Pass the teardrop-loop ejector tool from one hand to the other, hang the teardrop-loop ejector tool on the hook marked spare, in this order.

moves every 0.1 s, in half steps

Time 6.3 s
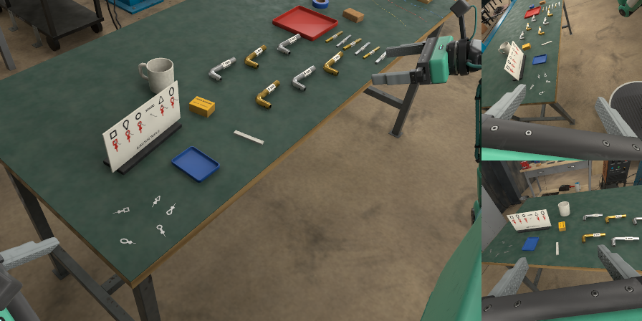C545 R577618445419541541546502589110e647679392 L461609313537556574564542436110e447646208

R502498498 L502498498500500500460
L501504506500496502460
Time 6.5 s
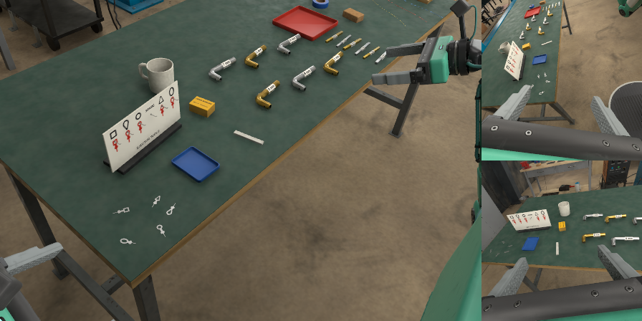C545 R577618445419541541546502589110e647679392 L461609313536556574565542436084e447646208

L501512518499490504460
L500526540501480508470
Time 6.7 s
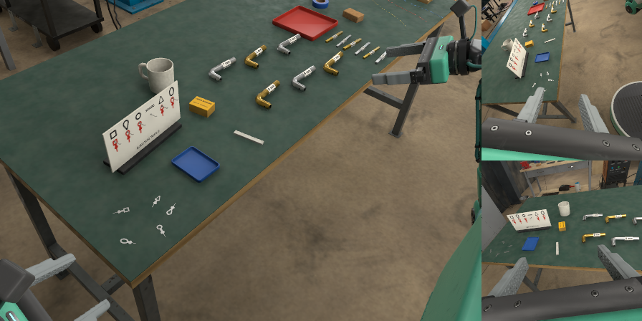C545 R577618445419542541546502589110e647679392 L461611316531557576567543440045e447646208

L501542563500468514500
L501552575498462516500
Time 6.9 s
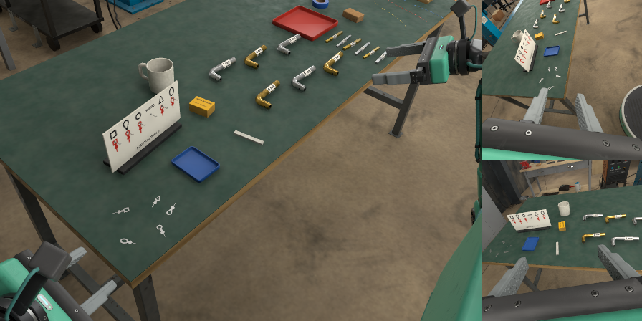C545 R577618445419542541547502588110e647679392 L461616324518559579572547449043e447647211

L498556581497458518500
L498556583499456518500e497526572
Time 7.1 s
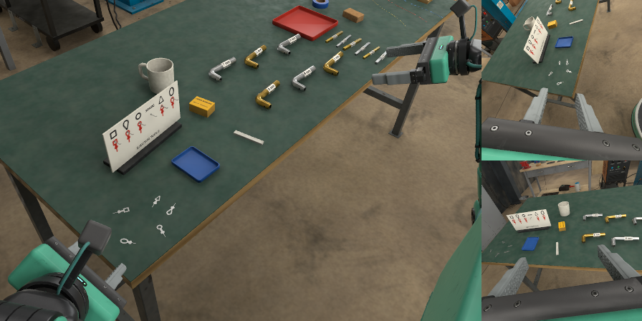C545 R577618445419542541547502588110e647679392 L460623333501560580576552460043e446648216

L500556581499456518500e503534587
L498556581499456518500
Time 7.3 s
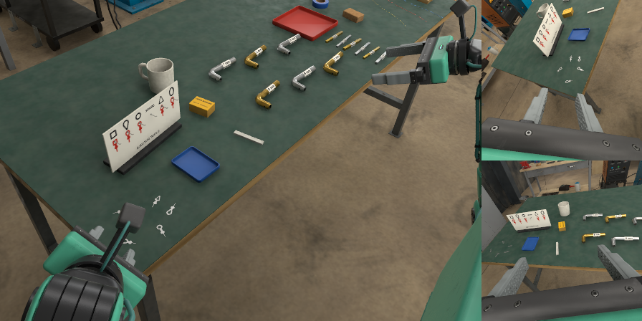C545 R577618445419542541546502588110e647679393 L460629343484560579578556473043e447652226

L498554579499456518500
L503554577498460512500
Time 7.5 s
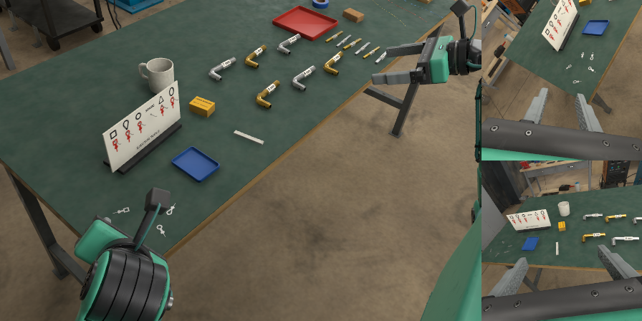C545 R577618445419542541547502588110e647679392 L460634351469558575578561485043e448655236

L507556578496468499500
L513560579496474485500
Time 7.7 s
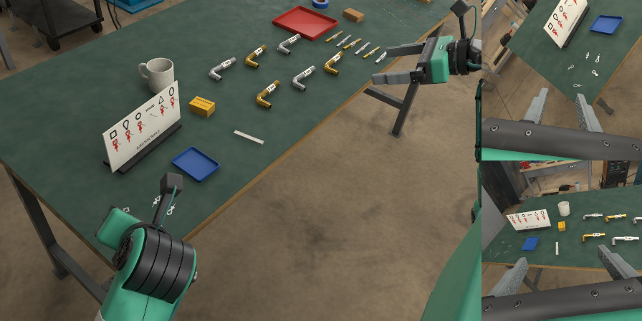C545 R577618446419542541547503588110e647679392 L461641361462560570581559493043e450659247

L517560577498482471500
L519562576497486463500
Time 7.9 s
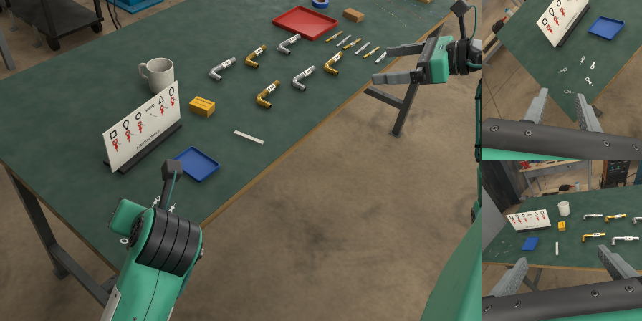C545 R577618446419542541547503588110e647679392 L463646367464564568586552497043e454662256

L519562576498488461500
L521560578498488461500e547528568
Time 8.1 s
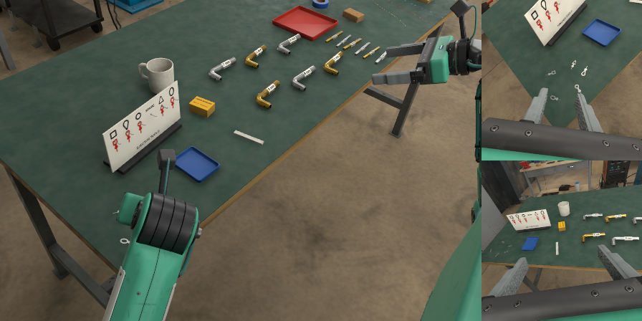C545 R577618445419542541547502588110e647679392 L465654378473571565594535501043e459665263

L521560578498488461500e551526566
L521560576498490461500e547520562
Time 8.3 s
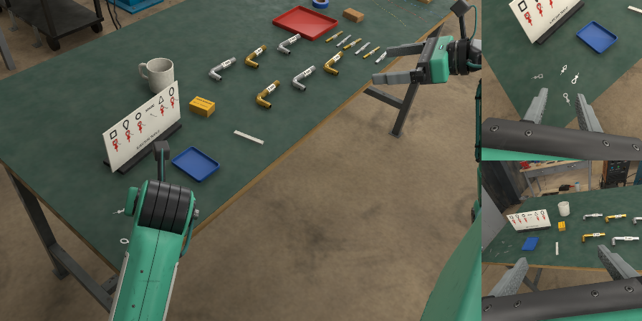C545 R577618445419542541547503588110e647679392 L467659385478574564597525504043e464668271

L520560572497490463500e544514557
L511556560498490469500e538512544
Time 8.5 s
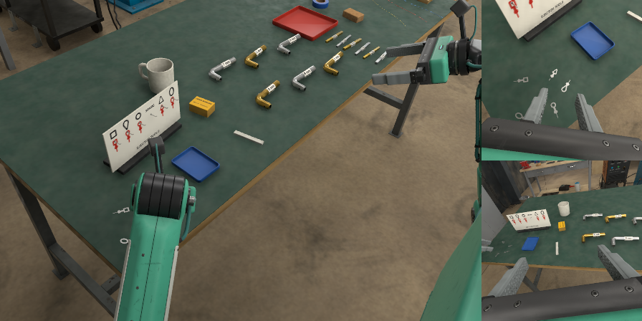C545 R577618446419542541547503588110e647679392 L470668395489578561599508508043e469669277

L501552545499494478500e530510529
L496544528500496488500
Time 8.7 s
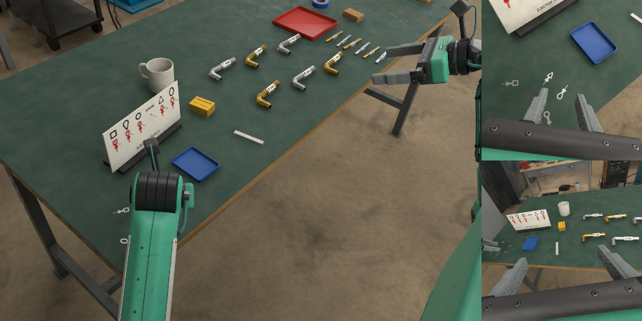C545 R577618446419542541546503589110e647679393 L470673400493579561600501510043e472670280

L494530511
L494514501
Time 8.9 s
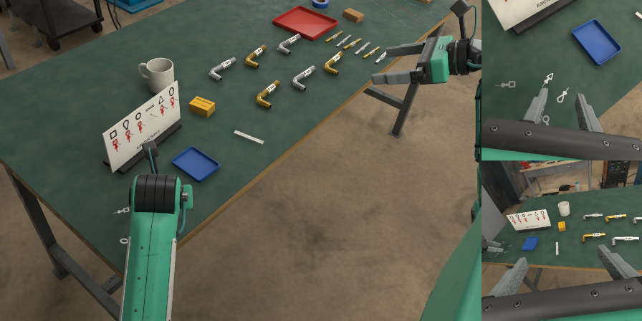C545 R577618445419542541546503589110e647679393 L469676401493579561599500510043e473671281

L496504497
hold
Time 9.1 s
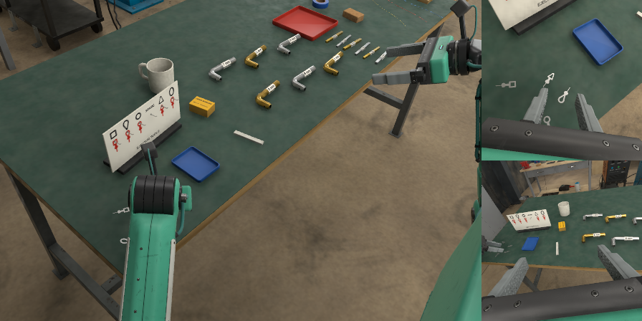C545 R577618445419541541546502589110e647679392 L469677401493579561599501510043e473671281

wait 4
L501496496
hold
L501496496
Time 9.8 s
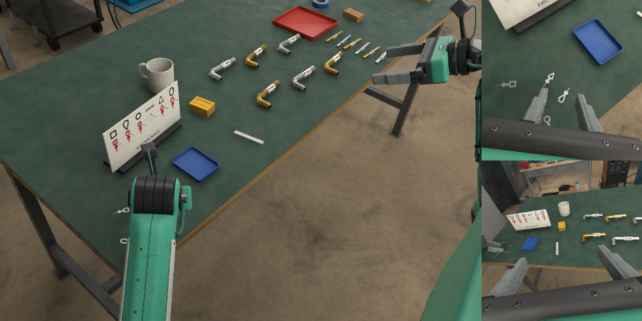C545 R577618445419542541546503589110e647679392 L469676401493579561599501510043e473671281

hold
hold
L502504502502500498470
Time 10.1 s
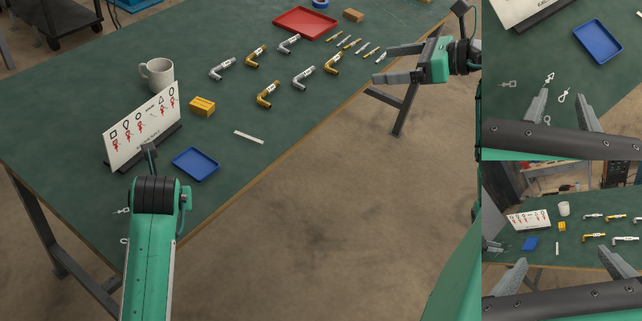C545 R577618445419542541546503589110e647679392 L469676401493579561599501510043e473671281

L503512507
L506520513
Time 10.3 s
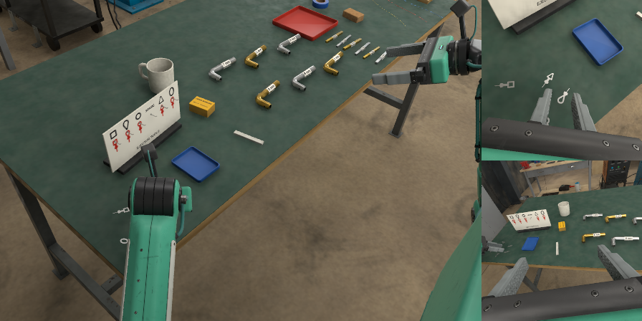C545 R577618445419542541546503589110e647679392 L469678402494579561599500510020e474672281

L508524515
L506522511
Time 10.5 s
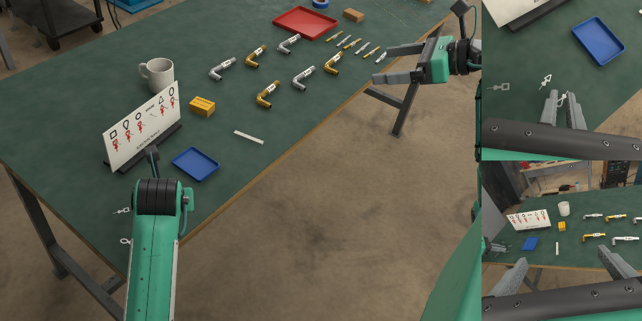C545 R577618445419542541546503589110e647679392 L469680403494579561599500510013e475672282

L503514507
L500508500
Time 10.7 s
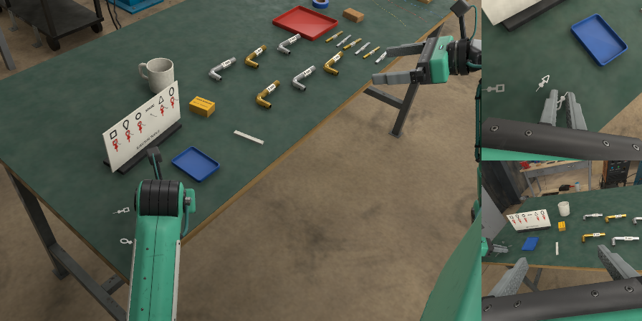C545 R577618445419542541546503589110e647679392 L470683405494579561599500510013e476672282

L500506498
hold
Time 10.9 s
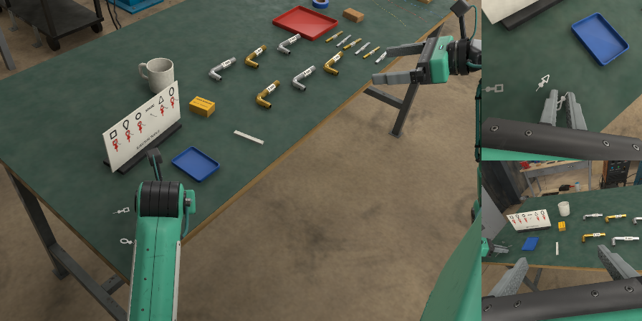C545 R577618445419542541546503589110e647679392 L470683405494579561599500510013e476672282

L500502498
hold
hold
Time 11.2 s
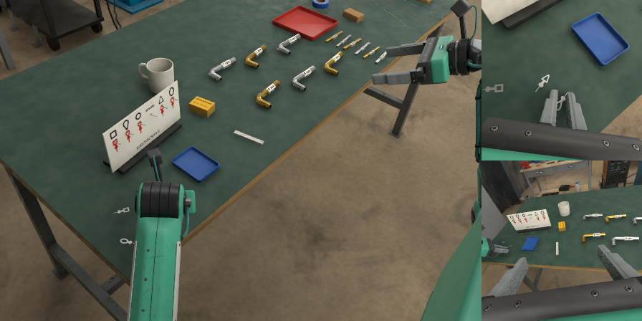C545 R577618445419541541546502589110e647679392 L470684405494578562599500510013e476672282

L500502498500498500496
L500504498
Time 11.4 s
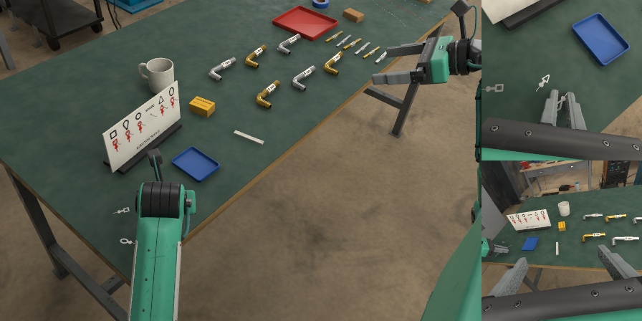C545 R577618445419541541546503589110e647679392 L470684405493578562599500511010e476673282

hold
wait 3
L503506496498500498500
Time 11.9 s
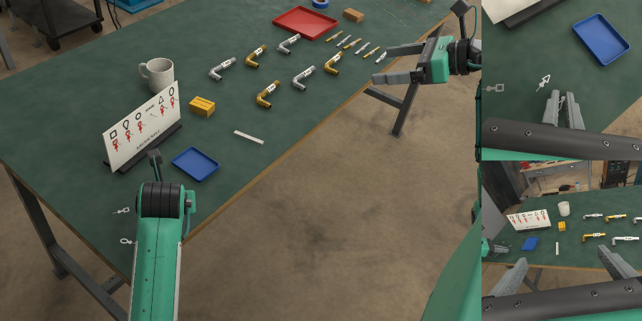C545 R577618445419541541546503589110e647679392 L470684405493578562599500511010e476673282

L505506493498496498500
L506506487496490497500
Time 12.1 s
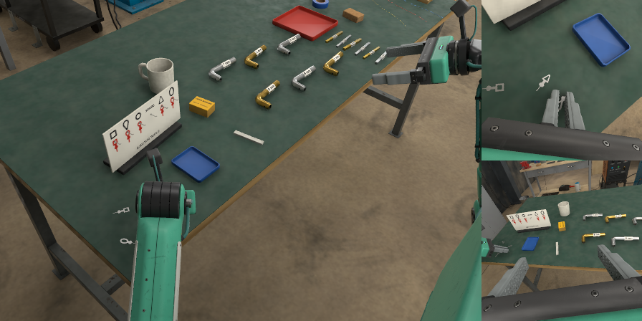C545 R577618445419542541546503589110e647679392 L470684405493578562599500512010e476673282

L511506481496484497500
L511506477498480500500
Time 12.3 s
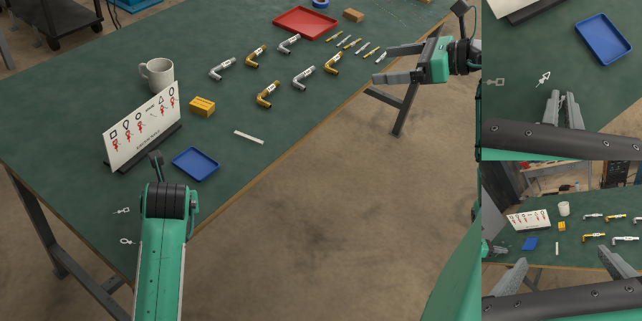C545 R577618445419541541546503589110e647679392 L471683403489579561598499518009e477674281

L509506479498476500500
L509506481498472500500
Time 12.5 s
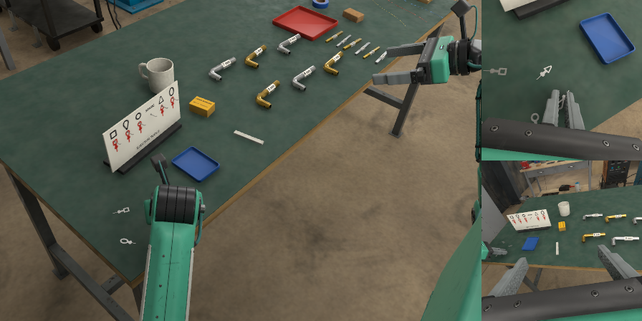C545 R577618445419541541546502589110e647679392 L472683402484578560596500527010e479675281

L511506479496472499500
L511506481496472499500
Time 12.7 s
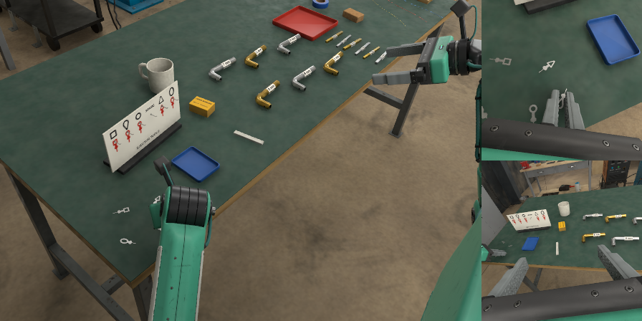C545 R577618445419541541546503589110e647679392 L473683400477579558593500537009e481677281

L511506481498472498500
L511504481498472498500
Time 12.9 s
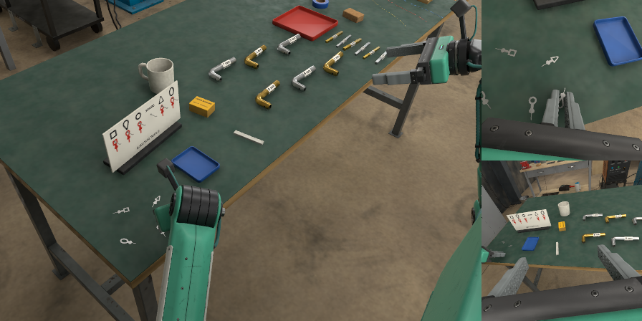C545 R577618445419541541546503589110e647679392 L474683398473579556590499544009e482678281

L511504481498472500500
L511504483498472500500
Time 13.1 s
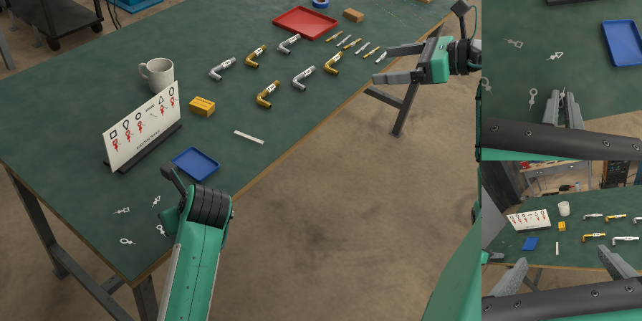C545 R577618445419541541546503589110e647679393 L475683396466579552583499555009e478675281

L511504483498472500500
L511504483498472498500
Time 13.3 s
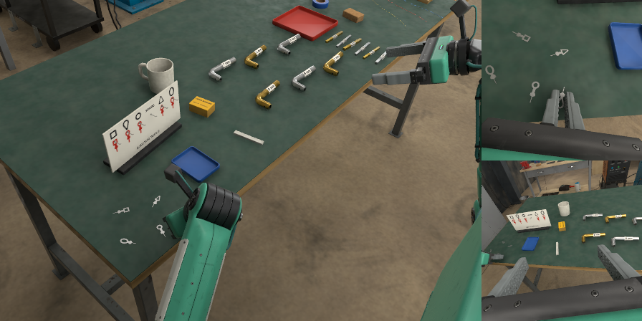C545 R577618445419541541546502589110e647679393 L476683395462579549579499562009e474671282

L506504489498472498500
L503504494498478500500
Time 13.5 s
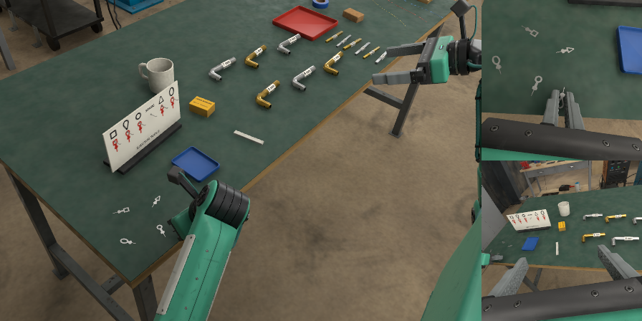C545 R577618445419541541546502589110e647679392 L477683394456579544570499572009e473668284

L501504496498488500500
hold
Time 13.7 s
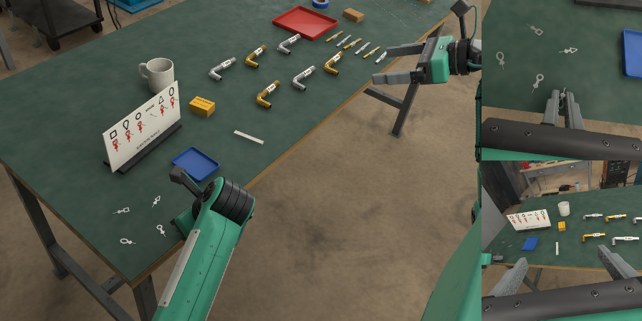C545 R577618445419541541546503589110e647679392 L477683394454579541566499575009e472666285

hold
L500504498
L503504496
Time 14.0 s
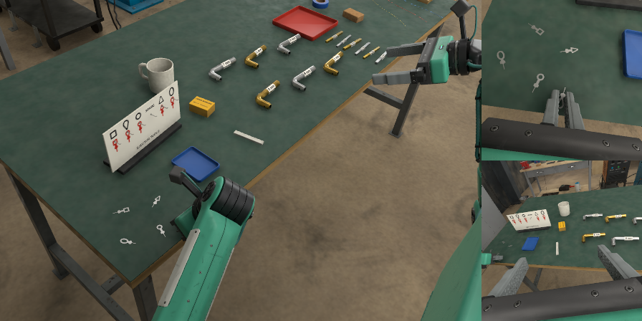C545 R577618445419541541546503589110e647679393 L477683394454579541566499575009e472666285

L505504495
L507504491
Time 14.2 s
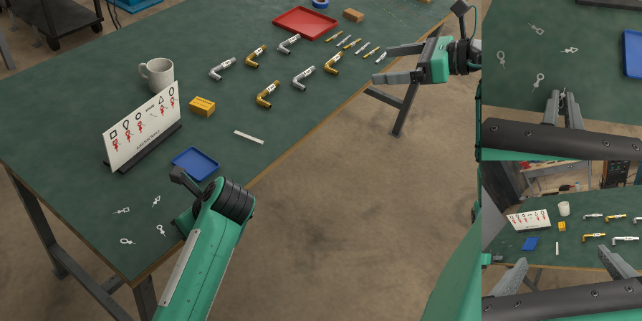C545 R577618445419542541546503589110e647679393 L477683394454579541566499575009e472666285

L512504488
L514504486
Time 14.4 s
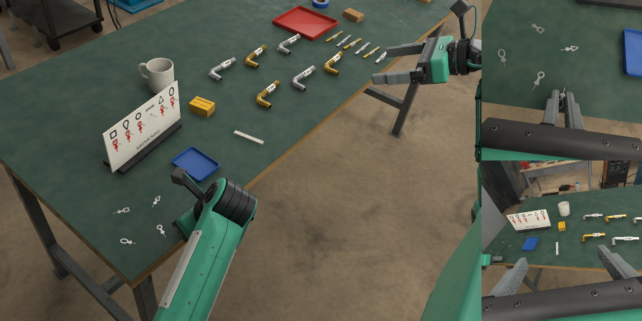C545 R577618445419542541546503589110e647679393 L478683393454578541566499575009e472667285

L516504486
L512502488
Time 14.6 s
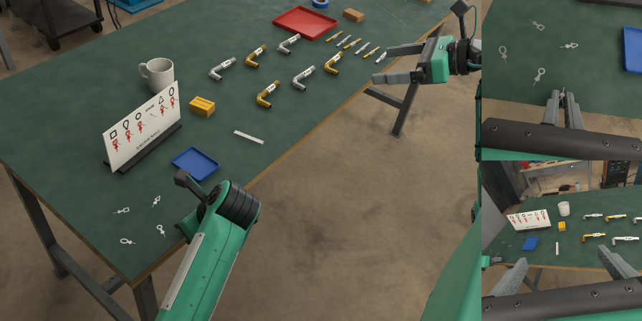C545 R577618445419541541546503589110e647679393 L479683392454578542566499575009e472667284

L510502489
hold
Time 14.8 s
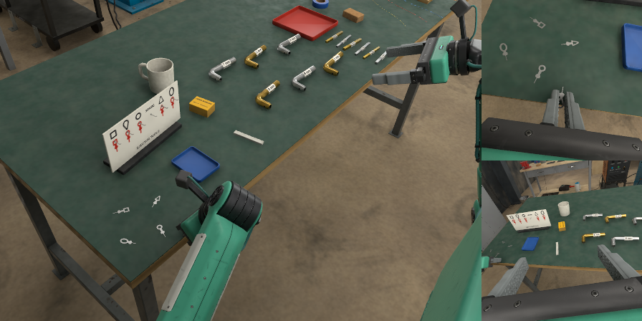C545 R577618445419542541546503589110e647679393 L480683391454578541566499575009e472667284

hold
hold
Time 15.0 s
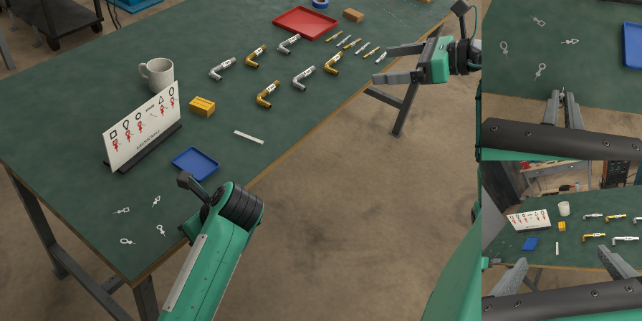C545 R577618445419541541546503589110e647679393 L481683391454579541566499575009e472667284

hold
L500498498500500500510
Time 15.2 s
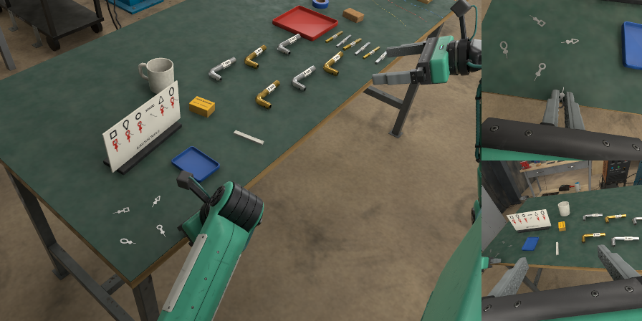C545 R577618445419541541546503589110e647679392 L481683391454579541566499575009e472667284

hold
hold
